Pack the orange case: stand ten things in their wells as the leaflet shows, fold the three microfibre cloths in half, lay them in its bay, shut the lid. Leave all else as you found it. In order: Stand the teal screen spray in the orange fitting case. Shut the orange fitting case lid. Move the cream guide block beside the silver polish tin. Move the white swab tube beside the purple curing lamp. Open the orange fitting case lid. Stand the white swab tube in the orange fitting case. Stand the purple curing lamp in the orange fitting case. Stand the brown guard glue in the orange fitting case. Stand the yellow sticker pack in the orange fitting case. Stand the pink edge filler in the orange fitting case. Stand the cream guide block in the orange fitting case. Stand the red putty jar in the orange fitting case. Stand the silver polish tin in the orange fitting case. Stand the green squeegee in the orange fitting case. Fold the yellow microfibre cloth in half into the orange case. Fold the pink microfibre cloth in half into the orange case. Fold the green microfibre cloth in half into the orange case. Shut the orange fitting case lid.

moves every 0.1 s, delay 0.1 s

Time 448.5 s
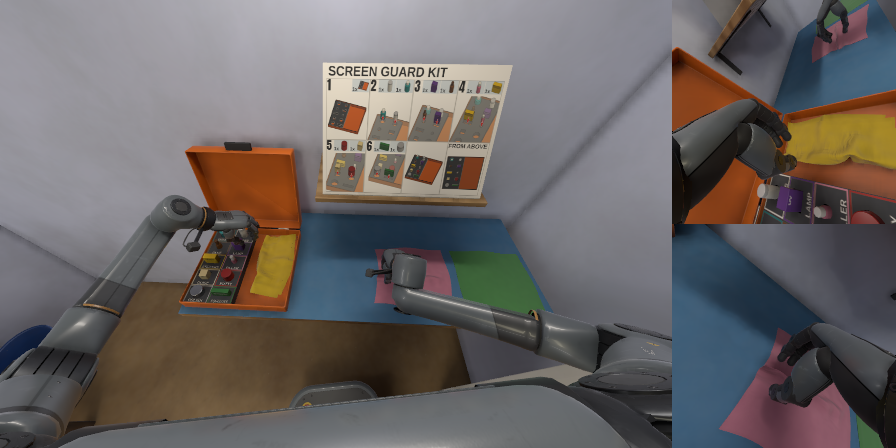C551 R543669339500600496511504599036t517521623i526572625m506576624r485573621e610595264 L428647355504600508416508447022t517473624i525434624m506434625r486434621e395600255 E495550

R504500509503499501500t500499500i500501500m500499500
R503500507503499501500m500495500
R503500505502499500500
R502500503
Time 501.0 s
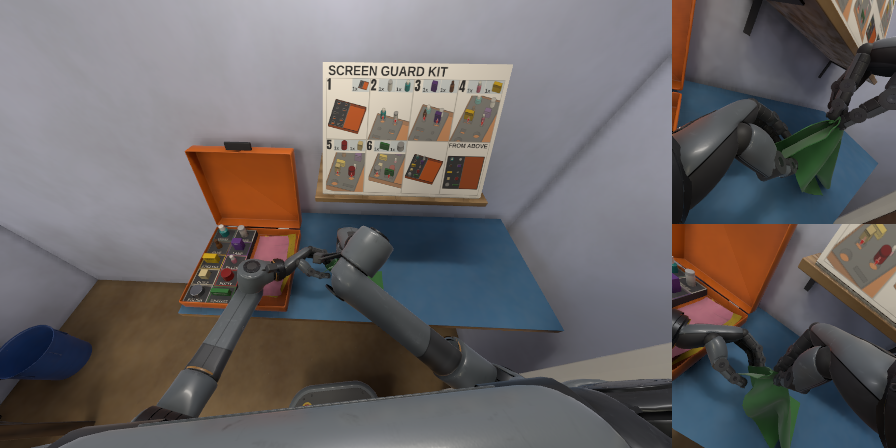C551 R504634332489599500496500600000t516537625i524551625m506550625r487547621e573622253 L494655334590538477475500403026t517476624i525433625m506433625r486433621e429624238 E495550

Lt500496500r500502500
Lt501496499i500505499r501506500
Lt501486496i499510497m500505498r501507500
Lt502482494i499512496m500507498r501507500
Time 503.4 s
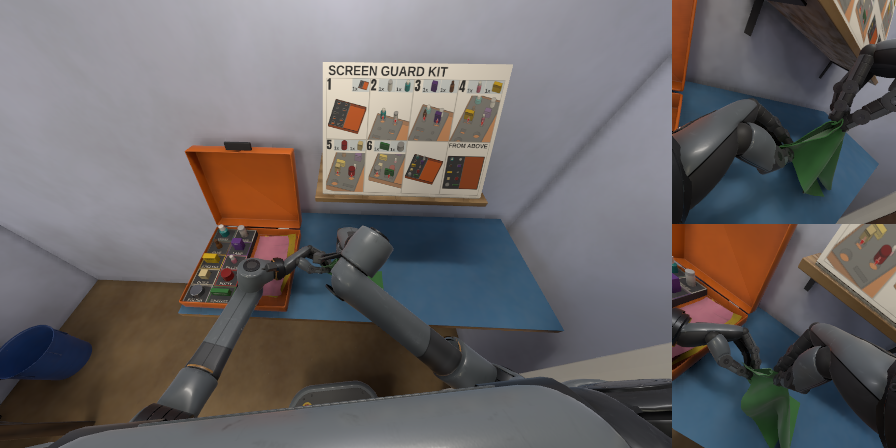C551 R504634332489599500496500600000t516537625i524551625m506550625r487547621e573622253 L494655335590538477475500403000t517462623i524446624m506445624r487449621e429624238 E495550

hold
Lm500501500r500501500
Li500504499
Lr500501500
Lt500495499
Lm500501500
R500499500 L499499500r500501500
R499497500500499501500 L497496500500501501500t501494498i500505498m500502499
R498494500 L494492500501502503500r500501500
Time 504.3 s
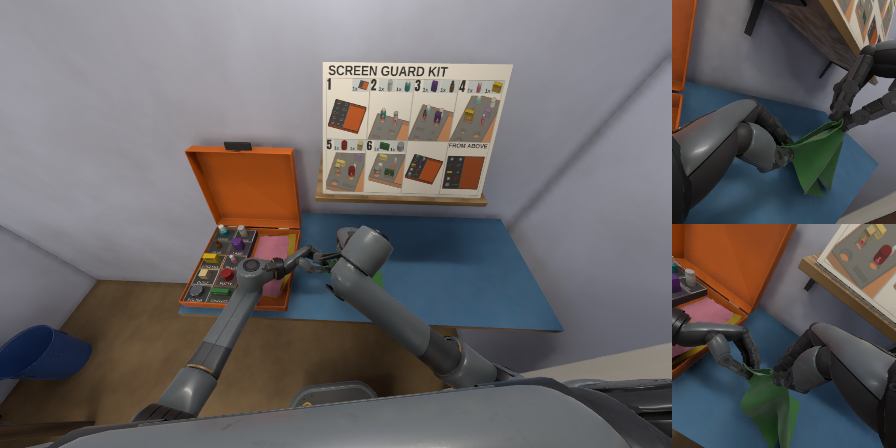C551 R504634332489599499495500600000t516537625i524551625m506550625r487547621e573622253 L493654335589538476474500403000t517462623i524446624m506445624r487451621e429623238 E495550

R497492501500498502500 L492489501502504504500
R495490501500498502500 L490486501502505505500m500502500
R494489501500498503500 L487484501502505506500
R493488501500497503500 L487482500503506507500
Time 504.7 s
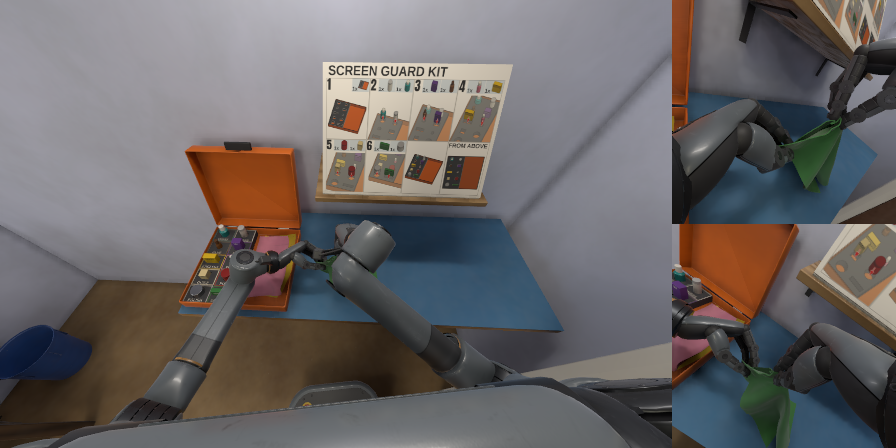C551 R502630332485599499492500600000t516537625i524551625m506550625r487547621e572622255 L489649335584546472468501405000t517462623i524446624m506446624r487451621e422621241 E495550

R493488500500497503500 L486481500503506507500
R493488500500498503500 L486482500503506507500
R493488501500498503500 L486483500503506506500
R492489501499497503500 L487482500503506506500
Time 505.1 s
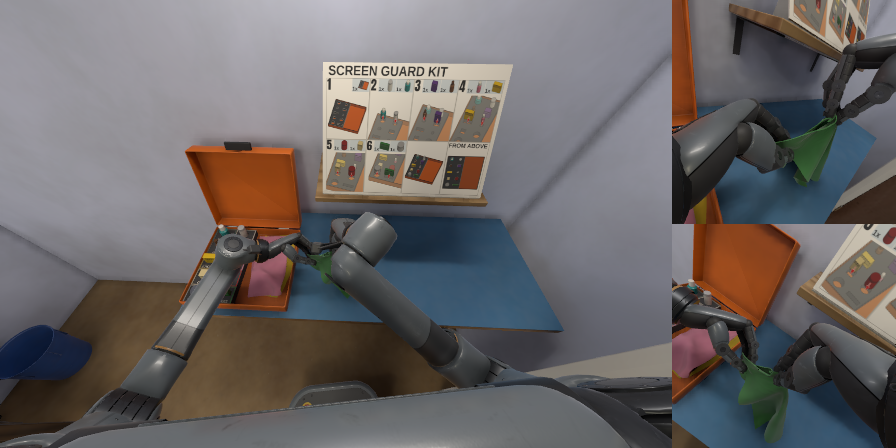C551 R499625332482598498489500599000t516537625i524551625m506550625r487547621e570623257 L483642334577555467460501408000t517462623i524446624m506446624r487451621e416619243 E495550

R491489501499497503500 L487482500503506507500
R491489500500497503500 L486482500503506507500
R491489500500498503500 L486482500503506507500
R490489500500498503500 L486482499503505506500
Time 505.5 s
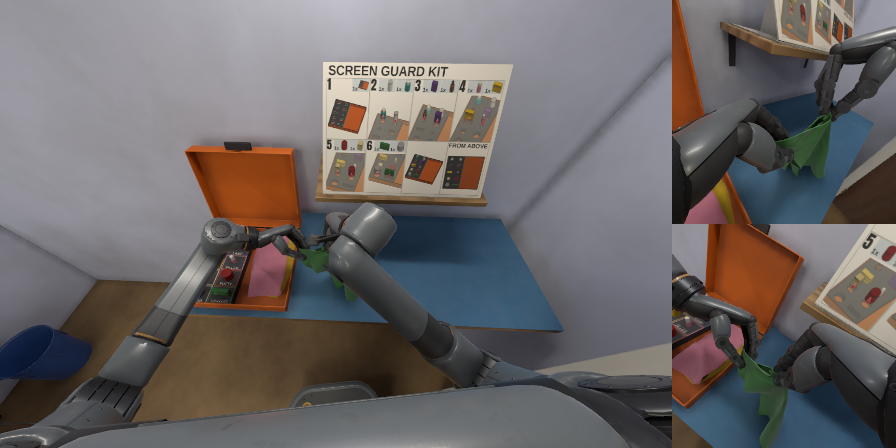C551 R494620332477597497484500599000t516537625i524551625m506550625r487547621e567622260 L476634334567565463451500413000t517462623i524446624m506446624r487451621e407613248 E495550

R490489500500497502500 L486482499503504506500e490492504
R490489500500497501500 L486482499503503506500
R490489499500498502500 L486481499504502505500
R489489499500498502500e497497511 L485480499504502505500
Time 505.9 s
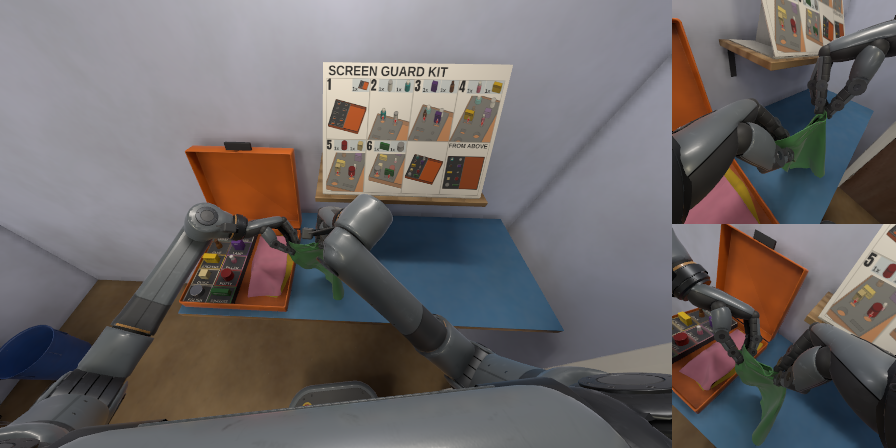C551 R489615332474596496481499598000t516537625i524551625m506550625r487547621e563622263 L470626334559572464448501415000t517462623i524446624m506446624r487451621e402609249 E495550

R489488499500497502500e503494517 L485479499504503505500
R489489500e504494517 L486479499503503505500
R489490500501498502500 L486480499503502506500
R488491499501497502500 L485481498504502506500
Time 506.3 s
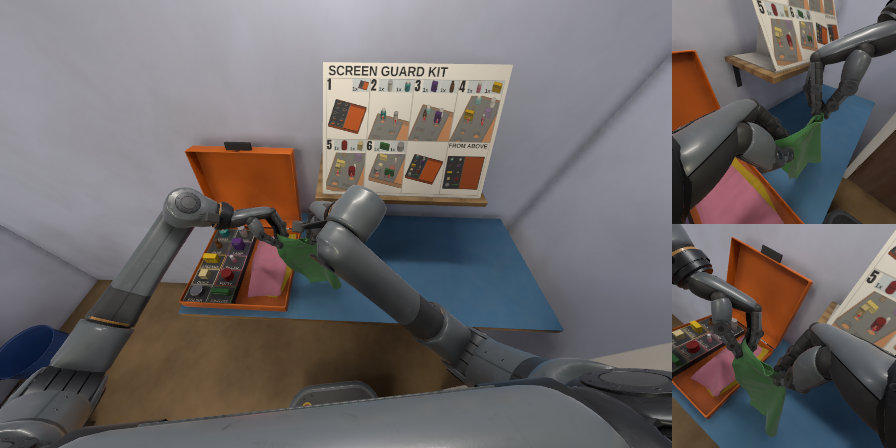C551 R484611332472596495477498597000t516537625i524551625m506550625r487547621e563620270 L463618333551579466445500417000t517462623i524446624m506446624r487451621e397604250 E495550

R487491498500497502500e495496510 L485482497504502505500
R486491498500498501500e500493516 L485482497504502505500
R486492499500498501500e501493516 L485484498504502505500
R486494499500497502500e497495511 L485486498503503506500
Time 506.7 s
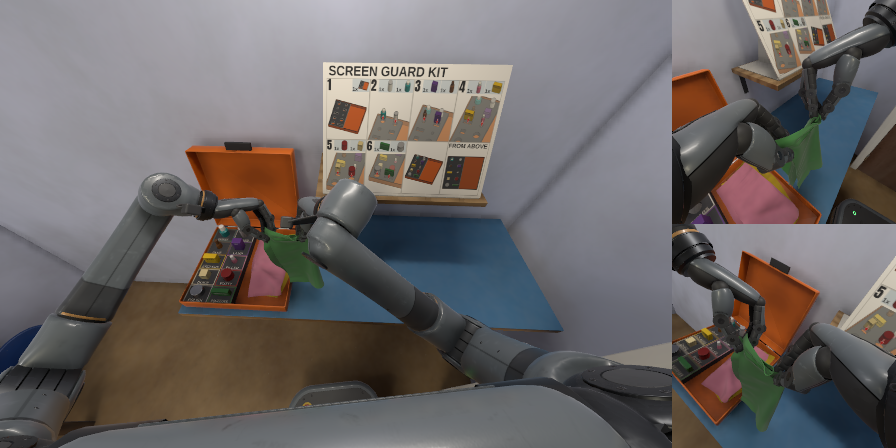C551 R479607331470595494474498597000t516537625i524551625m506550625r487547621e562618274 L457611332545584470443501418000t517462623i524446625m506446624r487451621e394601250 E495550

R485496498500497502500 L484489498503503506500
R484497497500498502500e494497507 L483491497504502505500
R483498497500498502500e500494512 L482494496503501504500
R483499496500498501500e500493513 L482495495502501504500
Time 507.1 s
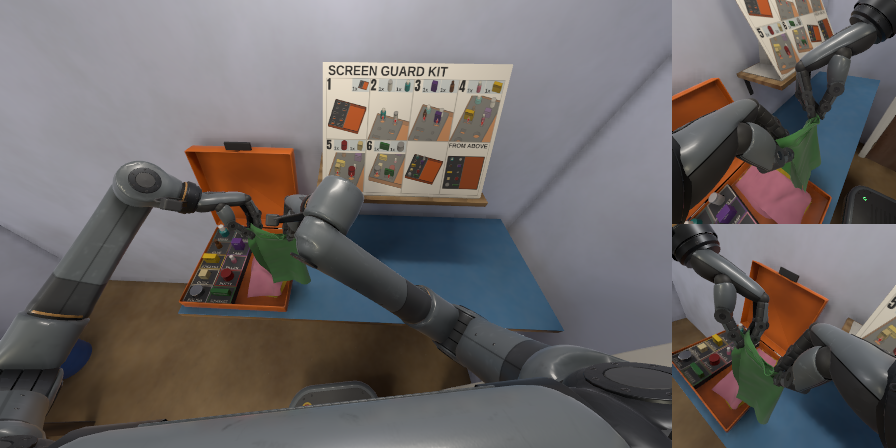C551 R471605330467594493470497595000t516537625i524551625m506550625r487547621e560615280 L449607331536589473440501420000t517462623i524445625m506446624r487451621e389596249 E495550

R482500495500498501500e494495508 L482497495502500503500
R481500494500498501500e493496507 L481498494
R481500492500498501500e496493511 L480498491501500501500
R481500490e497492511 L480498490501500502500
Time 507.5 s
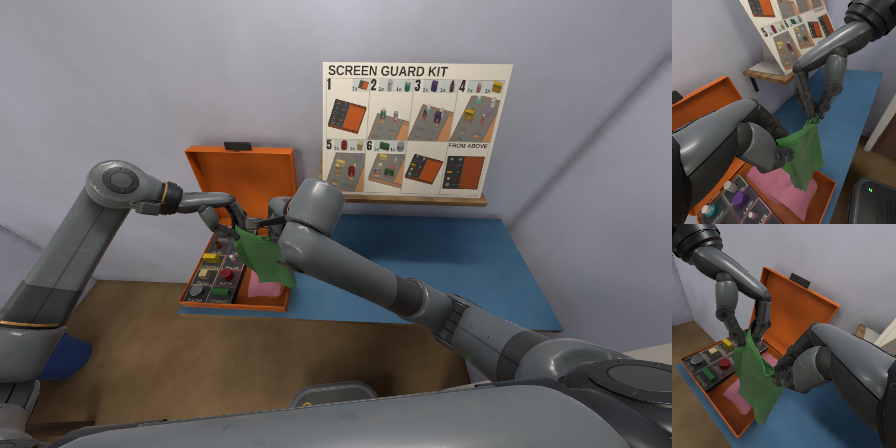C551 R462605327466594492467496594000t516537625i524551625m506550625r487547621e558612284 L440606328533591476440501420000t517462623i524445625m506446624r487451621e386594244 E495550

R482500491499499501500e495493510 L481498491501499502500
R483500492499498501500e497491512 L483499492501500502500
R486501492e498492511 L485499492501500502500
R489501494500499501500e497495506 L488499494
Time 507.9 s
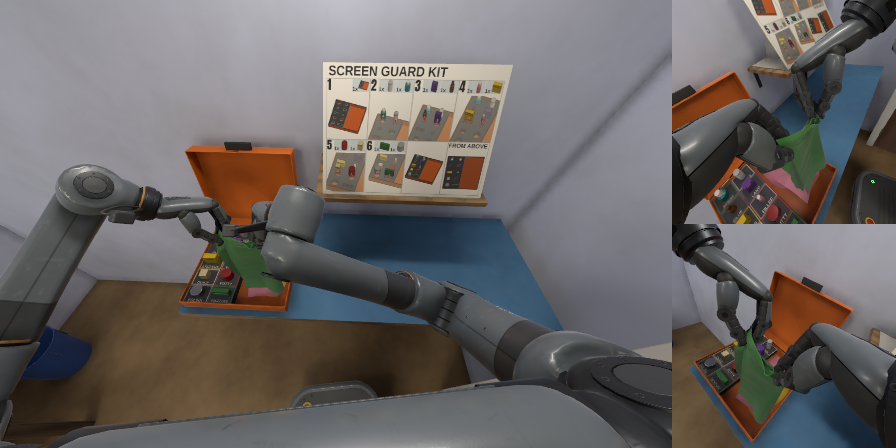C551 R455605324465593491466497594000t516537625i524551625m506550625r487547621e556610288 L434606325531592477440500420000t517462623i524445625m506446624r487451621e385593239 E495550

R492500496 L491500495
R495500497 L494500497
hold
hold
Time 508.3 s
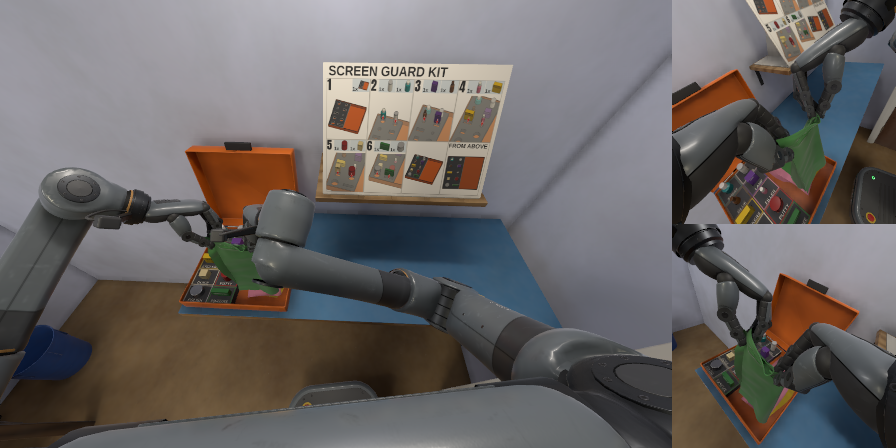C551 R452605322465593490465496594000t516537625i524551625m506550625r487547621e555609290 L430605323531593478440500420000t517462623i524445625m506446624r487451621e384592236 E495550

hold
hold
hold
hold
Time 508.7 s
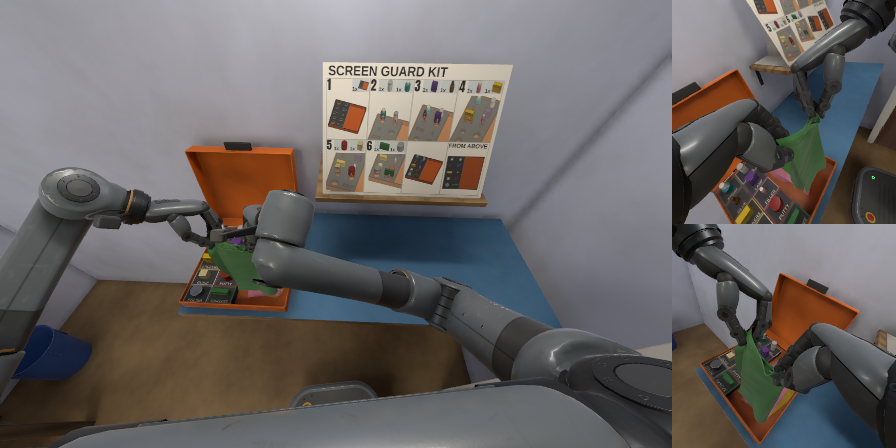C551 R452605322464593490465496594000t516537625i524551625m506550625r487547621e555609289 L430606323531593478440500420000t517462623i524445625m506446624r487451621e384592236 E495550

hold
hold
hold
hold
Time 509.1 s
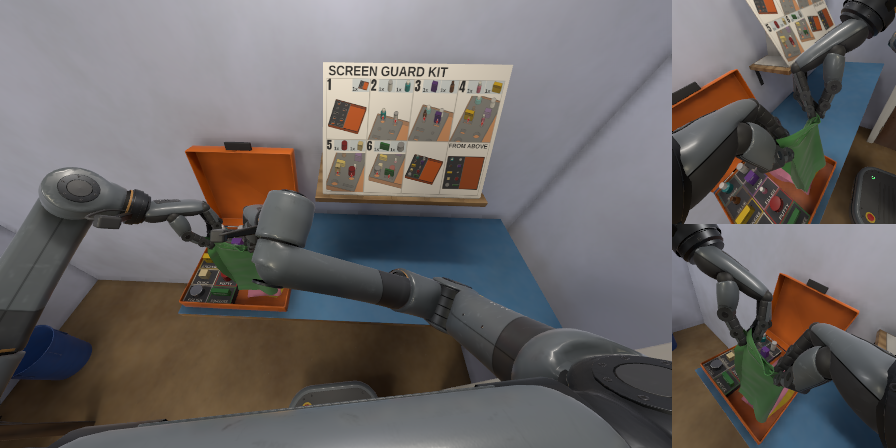C551 R452605322464593490465496594000t516537625i524551625m506550625r487547621e555609289 L430606323530593478440500420000t517462623i524445625m506446624r487451621e384592236 E495550

hold
hold
hold
R501500499 L500499499
R500500496499499500500 L500499496
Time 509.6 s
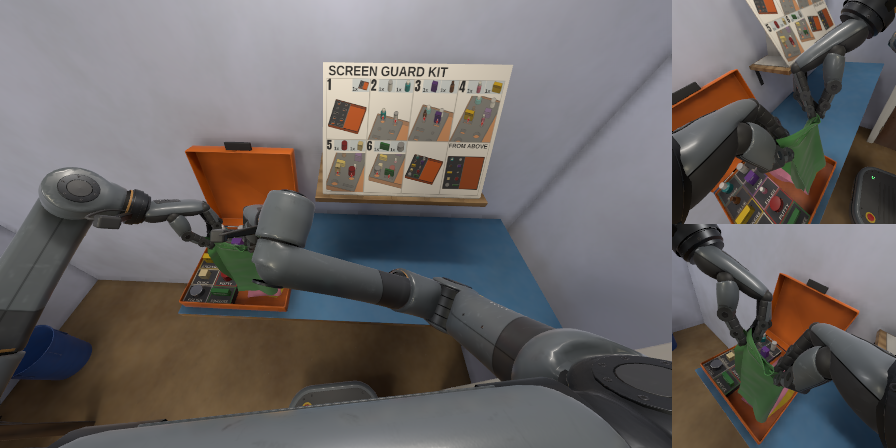C551 R452605322464593490465496594000t516537625i524551625m506550625r487547621e555609289 L430605323531593478440500420000t517462623i524445625m506446624r487451621e384592236 E495550

R500500492 L499500492
R500500488499498500500 L499500488500501500500
R499500485498498501500e504499501 L499500485499502500500
R499500483497497501500e505499502 L498501483
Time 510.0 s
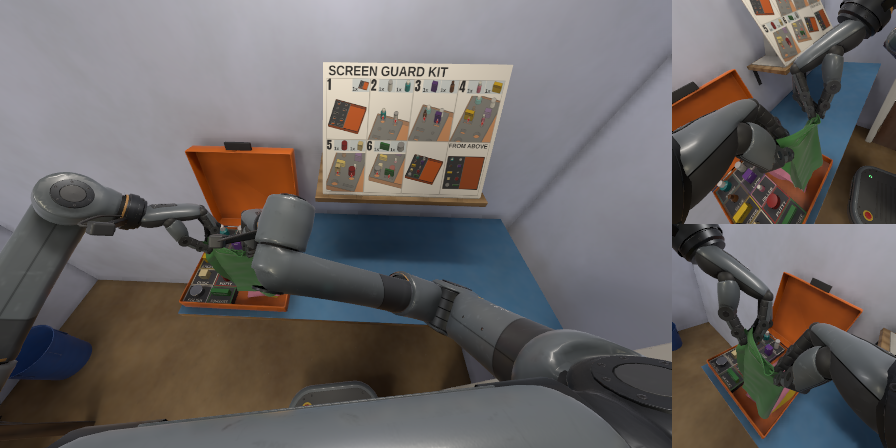C551 R452606318464593488463498593000t516537625i524551625m506550625r487547621e555609288 L430606319530592477440500420000t517462623i524445625m506446624r487451621e384592233 E495550

R500501483496497501500 L498502482499502501500
R500502483496497501500 L499502482498502500500
R499503484497497501500 L499502484498502500500
R499504487497497501500 L499503487
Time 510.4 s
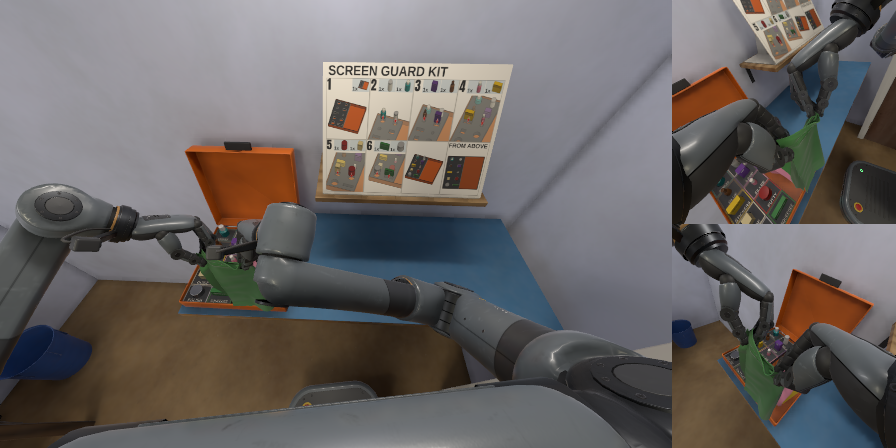C551 R452606311463591482459502591000t516537625i524551625m506550625r487547621e556610288 L430606311530592474438498422000t517462623i524445625m506446624r487451621e383592226 E495550

R500505489497497501500 L499506489499502500500
R500510491 L499511491498501500500
R500515493499499500500 L499515492
R500519494499499500500 L500518493e506507491
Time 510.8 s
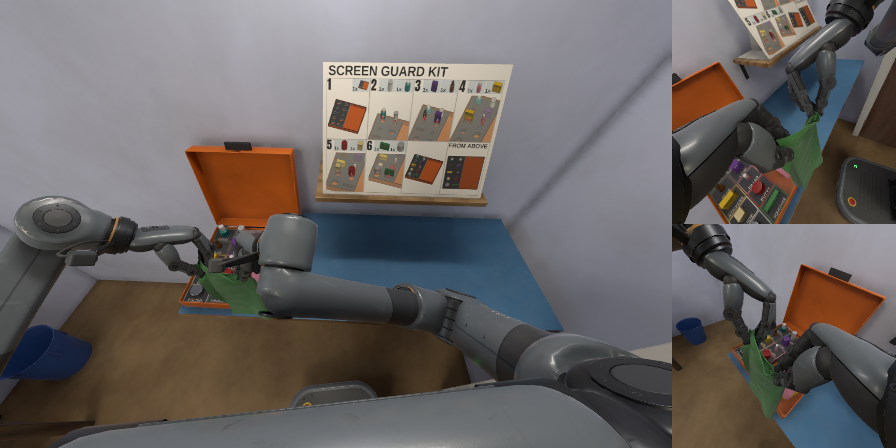C551 R451611306463590477456505590000t516537625i524551625m506550625r487547621e558612284 L429611306529592472437497423000t517462623i524445625m506446624r487451621e384592220 E495550

R500520496499499500500 L500519495499500500500
R501521499 L500520499
R500519502 L500519502
R500519505501501500500 L500518504500499500500
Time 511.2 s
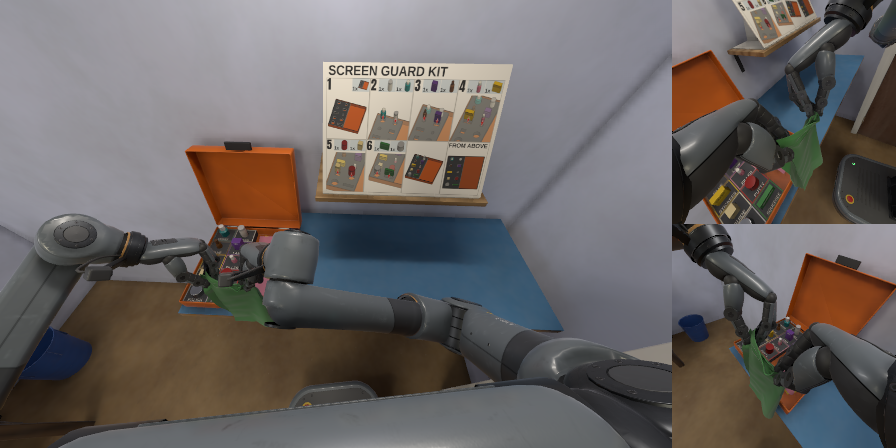C551 R451619305463590476455506589000t516537625i524551625m506550625r487547621e561614281 L429619305529591471437496423000t517462623i524445625m506446624r487451621e387595218 E495550

R501517507 L500517506
R501513508502501499500 L500513509501499501500
R501509510503502499500 L500508511502498501500
R501505514503502499500 L501505514503498500500
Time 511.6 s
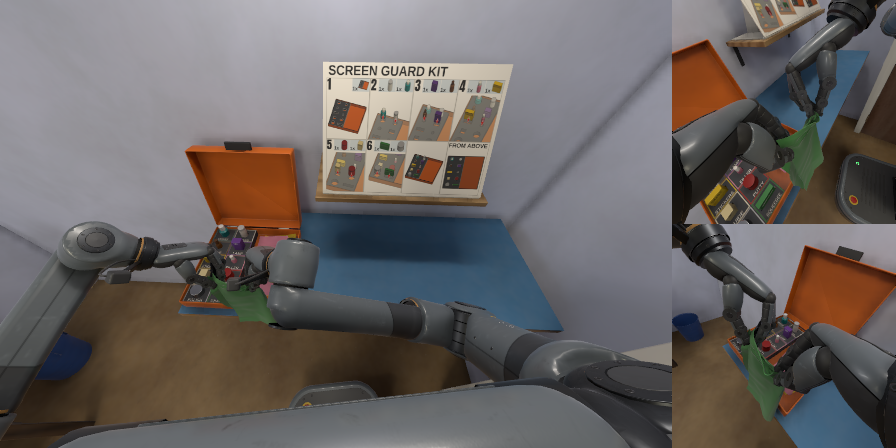C551 R451625308463591480457503590000t516537625i524551625m506550625r487547621e562615280 L429625309529592473438497421000t517462623i524445625m506446624r487451621e388597220 E495550

R501504517503501498500 L501504517503499500500
R501503519504501498500e501494508 L501504519503499501500
R501503519504502499500e501494508 L501504520503498501500
R502504518504502499500 L501504519
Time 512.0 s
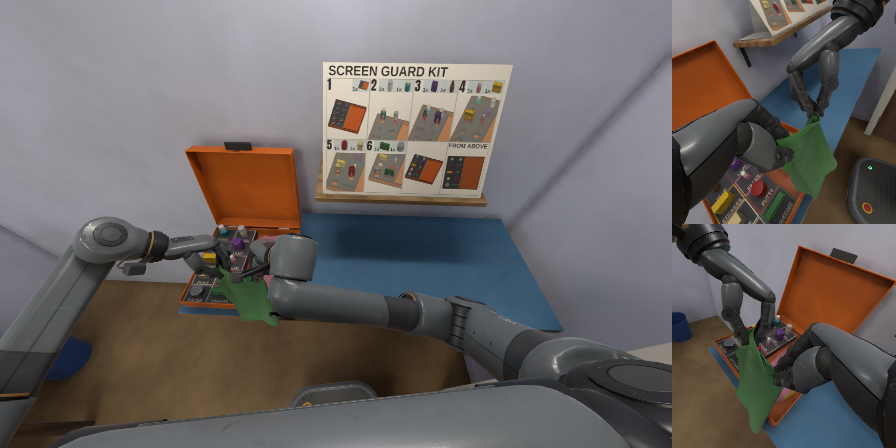C551 R452627316465592485460499591000t516537625i524551625m506550625r487547621e563613283 L430628317529593478440500420000t517462623i524445625m506446624r487451621e388598225 E495550

R502505517503502499500 L501504517502499500500
R501505517503502499500 L501505516503499500500e505507511
R501505516503501499500 L500506516503499501500e506507511
R501506516503501500500 L501506517503499501500
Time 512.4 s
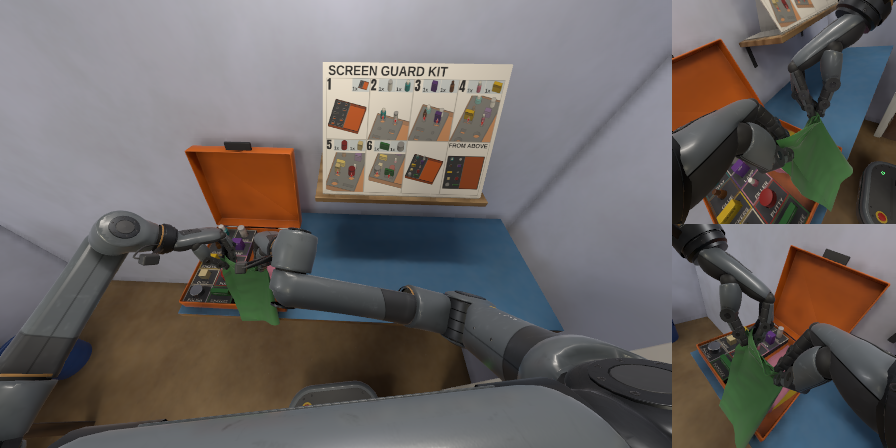C551 R452629324466594490462496592000t516537625i524551625m506550625r487547621e562612285 L430630325529594481441502419000t517462623i524445625m506446624r487451621e390601231 E495550

R501506517503502500500 L501506517503500500500
R502507517504502499500 L501507516503500500500
R501507515504502499500 L501507516503499501500
R501508514503502500500 L501508515503499501500
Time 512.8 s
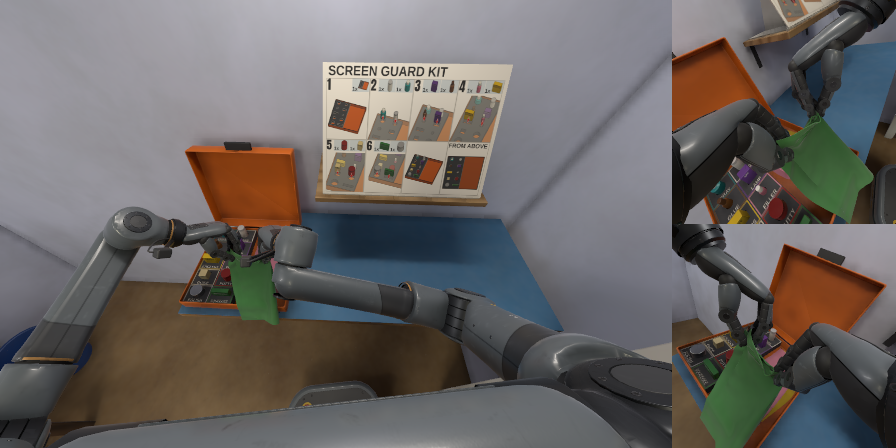C551 R452632331467594495464492593000t516537625i524551625m506550625r487547621e562611285 L430633331529595485441505419000t517462623i524446625m506446624r487451621e391602235 E495550

R501509514503502500500 L500508514503499500500
R501510514503501499500 L501510513503499500500
R501510513503501499500 L501511514503500500500
R501511513502501500500 L501511514503500500500
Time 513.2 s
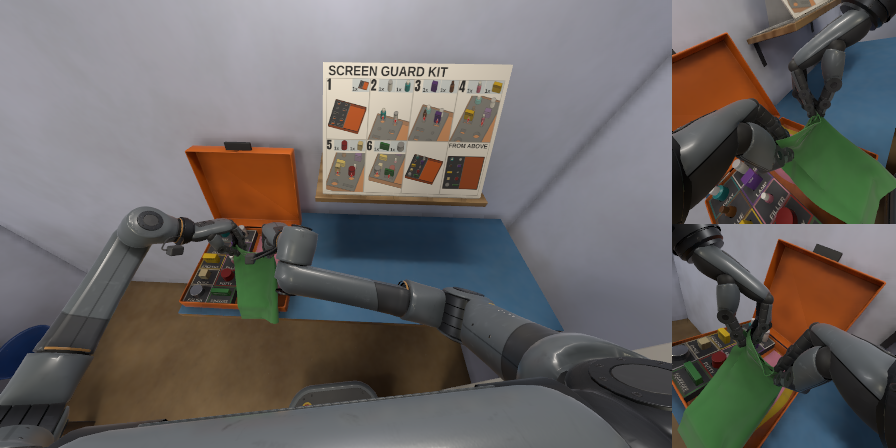C551 R453636338467595501466487593000t516537625i524551625m506550625r487547621e561611286 L431637339529595489442508419000t517462623i524446625m506446624r487451621e394604240 E495550

R501513513502501500500 L500511513503499501500
R501512513503501500500 L501512512503499501500
R501512512503501500500 L501513512503499500500
R501513512503501499500 L500512513503499500500
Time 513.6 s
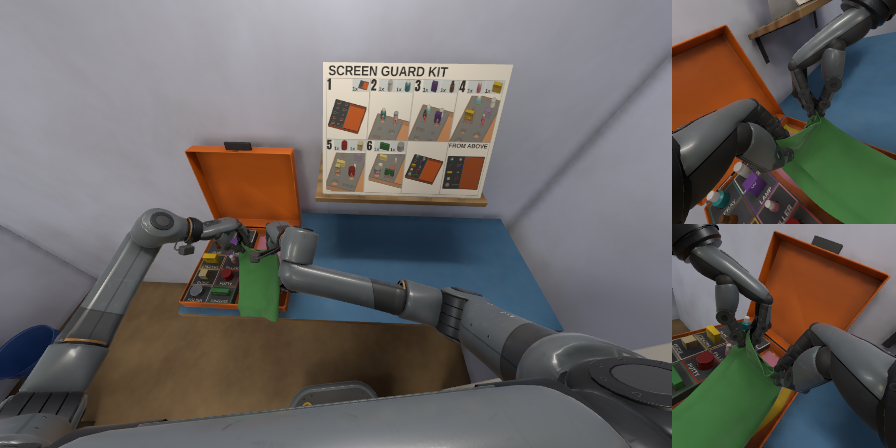C551 R453642344467594505467484593000t516537625i524551625m506550625r487547621e560611286 L431643345528596494443512419000t517462623i524446625m506446624r487451621e397606243 E495550

R501513513503501499500e498499502 L501512513503499501500
R501512513503501500500e498499502 L501513512503500501500
R501512513503502500500e497500500 L501513512503500500500
R501513512503502500500e496500500 L501512512503499500500
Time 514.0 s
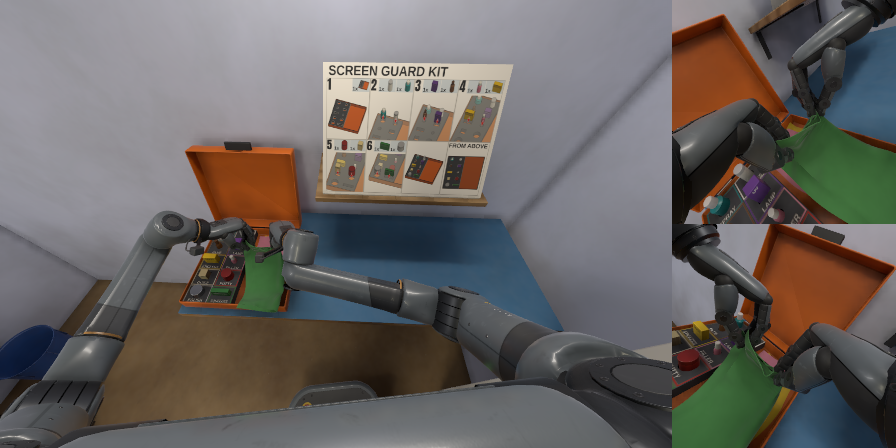C551 R453648350468594509469480593000t516537625i524551625m506550625r487547621e559611286 L431649350528596498443515419000t517462623i524446625m506446624r487451621e400608247 E495550

R501513512503501501500e496501499 L501512512503499500500
R501512512503501501500 L500512512504499500500
R501512512502501500500 L500512512504499501500
R501513512502501500500e496497505 L501513512503499501500
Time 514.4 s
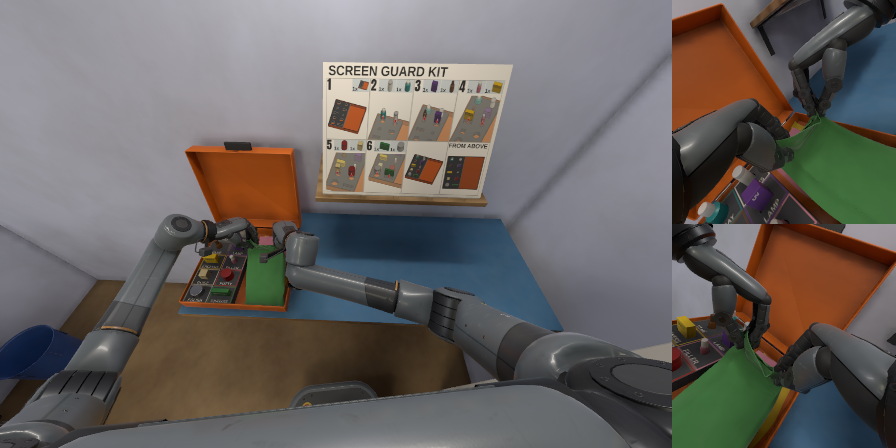C551 R453653355468594513470477593000t516537625i524551625m506550625r487547621e557611286 L431654356527596503445519419000t517462623i524446625m506446624r487451621e403609250 E495550

R501512512503501500500e496496505 L501512512503500500500
R501511513503501500500e494499502 L501511512503500500500
R500511513503501500500e493500500 L501511512503499500500
R501511514504501500500 L501511513503499500500
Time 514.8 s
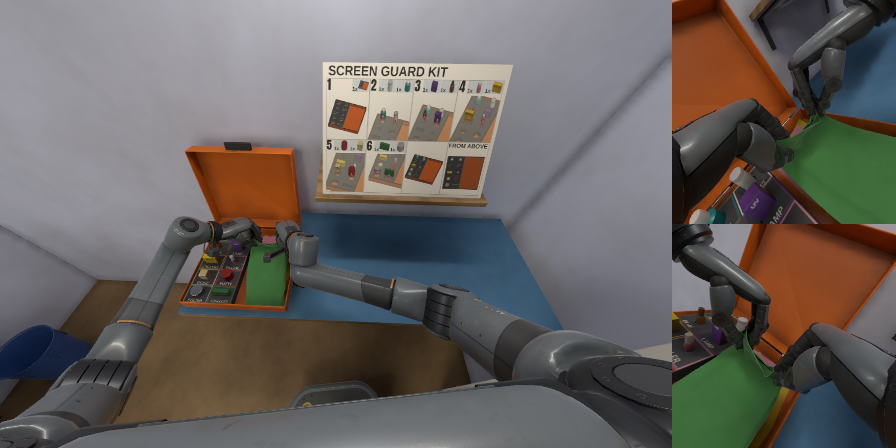C551 R453658360468593517472473592000t516537625i524551625m506550625r487547621e555610287 L432659361527596507445522419000t517462623i524446624m506446624r487451621e406610253 E495550

R501510514504501500500 L501510513503500500500
R501509513503500500500 L501510513503500500500
R501509512503500500500 L501509512503500500500
R501508511 L501507510503500500500
